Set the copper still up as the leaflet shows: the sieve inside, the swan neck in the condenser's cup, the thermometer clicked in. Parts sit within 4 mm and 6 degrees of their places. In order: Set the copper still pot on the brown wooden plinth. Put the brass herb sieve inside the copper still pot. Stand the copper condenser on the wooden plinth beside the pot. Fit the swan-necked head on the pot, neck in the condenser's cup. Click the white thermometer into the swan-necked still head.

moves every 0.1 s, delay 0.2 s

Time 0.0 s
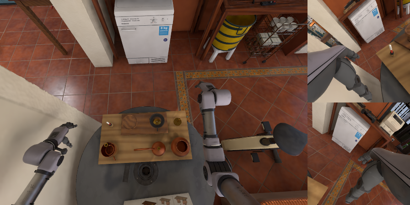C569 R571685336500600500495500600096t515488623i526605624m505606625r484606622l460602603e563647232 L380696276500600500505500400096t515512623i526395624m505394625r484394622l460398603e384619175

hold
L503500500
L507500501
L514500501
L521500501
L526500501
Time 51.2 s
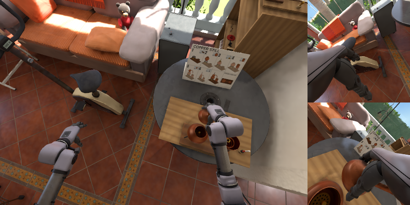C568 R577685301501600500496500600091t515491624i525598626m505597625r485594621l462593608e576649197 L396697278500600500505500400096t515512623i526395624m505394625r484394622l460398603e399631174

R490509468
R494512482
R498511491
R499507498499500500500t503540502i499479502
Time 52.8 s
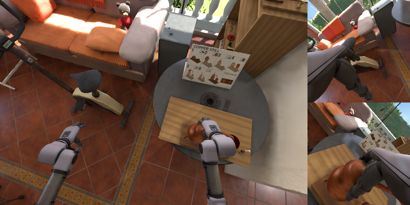C568 R571692283505600498498503600091t515491624i525598626m505597625r485593621l462593608e562646180 L396698278500600500505500400096t515512623i526395624m505394625r484394622l460398603e399631174

Rt501538502i499479502
hold
hold
R500501500t501519503i500490502m500491500
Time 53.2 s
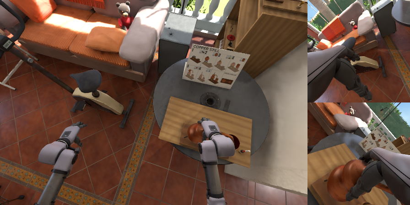C568 R571694283505600498498502600091t515491624i525598626m505596625r485593621l462593608e562646180 L396698278500600500505500400096t515512623i526395624m505394625r484394622l460398603e399631174

R500500500t501500500i500501500m500500501
Rt501500500m500501500r500501500
Rt501500500l500501500
Ri500500501m500501500r500502500l500502499
R500499500t500499500m500501500r500502500
R500495500t500496499i500504499m500505500r499506500l499505498
R500489499t500491496i501509496m500511498r499508500l497512494
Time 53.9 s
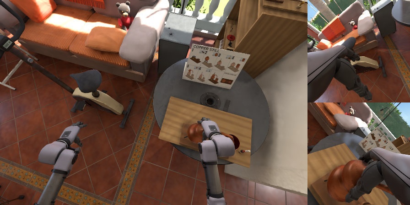C568 R571694283505600498498502600096t515489623i525601626m505599626r485595621l462593608e562646180 L396698278500600500505500400096t515512623i526395624m505394625r484394622l460398603e399631174

R500478500t500491495i502514493m500514496r498516496l497513493
R501469501i501510495m500510496r499514496l498508495
R505464506500503501500t500499498i501507496m500505497
R511464512501507501500i500504497l499503498
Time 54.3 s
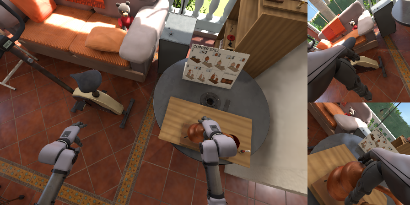C568 R571687283505600498498502600096t515480619i526609623m505611623r484608620l460604602e563647180 L396698278500600500505500400096t515512623i526395624m505394625r484394622l460398603e399631174

R519467520501510502500i500504497r500501499
R525472527501512503500i500504497l499503498
R526478528501511502500i500504497l499503497
R521485523501509501500i500504497
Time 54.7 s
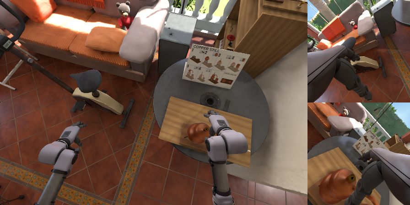C568 R575674287503600499506501600096t515480618i526610623m505614621r483614618l459606600e570648186 L395697278500600500505500400096t515512623i526395624m505394625r484394622l460398603e399631174

R515490516501506501500i500504497l499503498
R510494510501504501500i500504497l500502498
R505497505i500504497
Ri500504497l500502498
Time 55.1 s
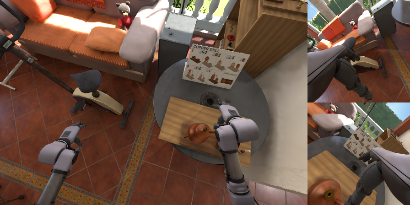C568 R585667298500600500520500598096t515480618i526610623m505614621r483614617l459608599e587646198 L396698278500600500505500400096t515512623i526395624m505394625r484394622l460398603e399631174

Ri500504497
Ri500504497
Ri500504497 B499499500
R500500500i500504497 B495496503
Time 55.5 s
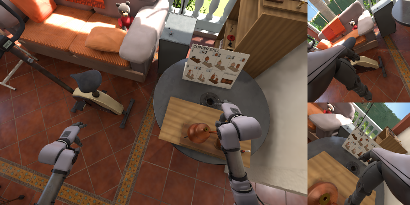C568 R585666298500600500521500598096t515480618i526610623m505614621r483614617l459607600e587646198 L396698278500600500505500400096t515512623i526395624m505394625r484394622l460398603e399631174

Ri500504497 B488492507
Ri500504497 B479486512
Ri500504497 B470479517
Ri500504497l499504497 B462473522
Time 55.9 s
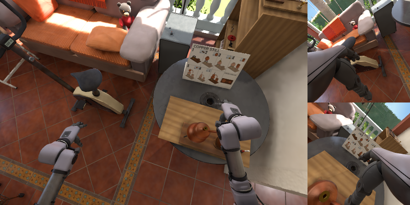C568 R584665297500600500520500598096t515480618i526610623m505614621r483614617l459607600e586645196 L394696274500600500506500400096t515512623i526395624m505394625r484394622l460398603e399630170

Ri500503497 B456469526
Rl499502498 B450465529
Ri500502498 B447462531
Rl500499500 B443459533
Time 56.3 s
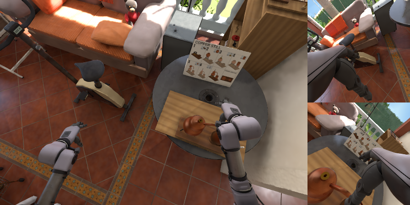C568 R584667295500600500521500598096t515480618i527612621m505614621r483614617l458610598e584647196 L394698274500600500505500400096t515512623i526395624m505394625r484394622l460398603e396632174

B443459533
B444460533
Rl500502499 B447462532
B450464530
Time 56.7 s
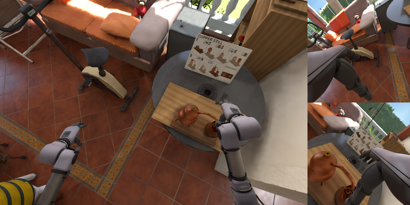C569 R586668295500600500520500598096t515480618i527614620m505614621r483614617l459606600e586648197 L397699272500600500506500400096t515512623i526395624m505394625r484394622l460398603e399632173

Rl499502498 B454467527
Rl500502498 B459471523
B465476520
B474482515
